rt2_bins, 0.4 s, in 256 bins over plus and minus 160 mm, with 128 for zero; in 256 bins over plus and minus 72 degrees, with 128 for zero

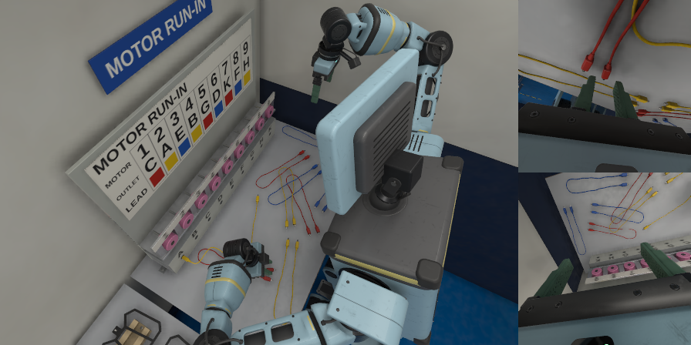R 382 -319 1292, 0 0 -100, 0 100 0, 110. L 314 162 841, -44 -23 -87, 48 -88 -1, 30. Base. Camera 191 444 1910, 28 -49 -83, -87 -48 -1

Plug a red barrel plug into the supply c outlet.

0 128 128 128 128 128 128 0 130 128 125 128 128 128 190 128 128 128
